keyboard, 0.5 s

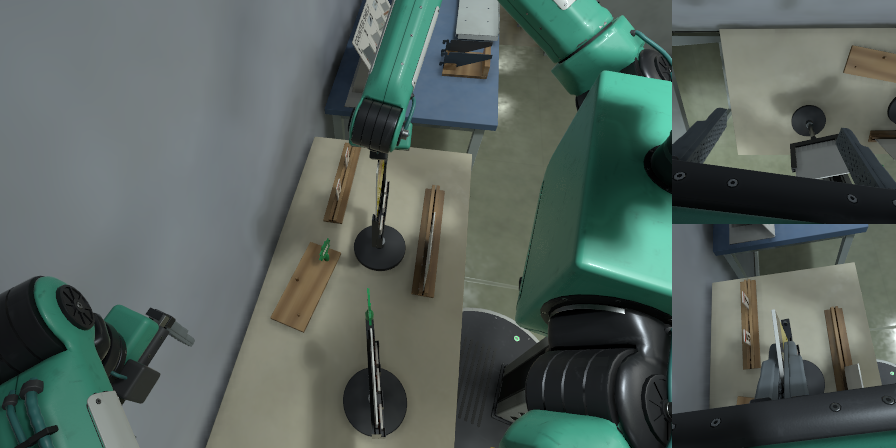R 52 597 579, 11 78 61, 99 0 -17, 2. L -259 480 84, 0 100 0, 40 0 92, 110. Base. Camera 996, -7 84 53, 100 8 0

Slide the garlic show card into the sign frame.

R> d1 f9 x2
